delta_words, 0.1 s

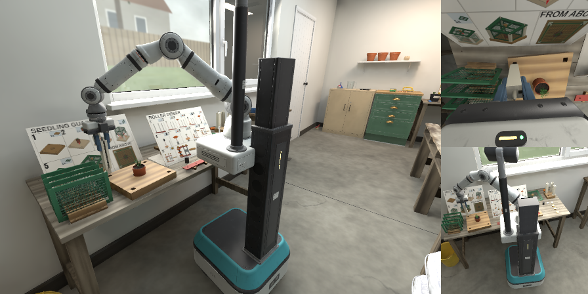R -513 313 835, -1 100 0, 59 1 81, 26. Base. Camera 1209, 0 35 94, 100 0 0

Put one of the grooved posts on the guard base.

R left 1 down 5 tipaway 0 close 10 B500500500
